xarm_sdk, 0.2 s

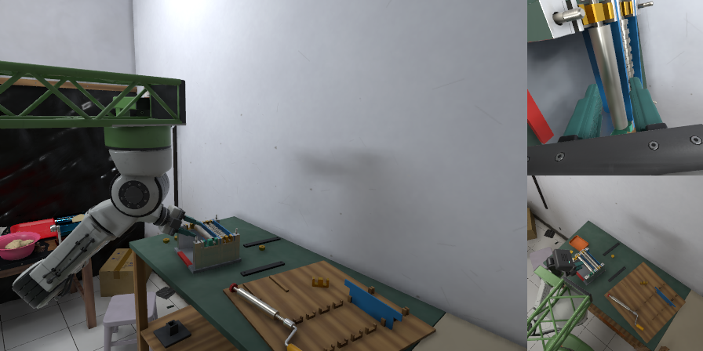R 640 237 120, 85 -21 -48, 47 -11 87, 35. Base. Camera -2 -701 569, 72 67 -21, 69 -73 4
arm.set_servo_cartesian([640.4, 237.2, 120.5, 119.0, 0.3, 76.2])
arm.set_gripper_position(320)
base.move(0.0, 0.0, 0.0)

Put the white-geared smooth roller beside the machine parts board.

arm.set_servo_cartesian([639.7, 236.9, 115.1, 118.4, 0.4, 76.2])
base.move(0.1, 0.0, 0.0)
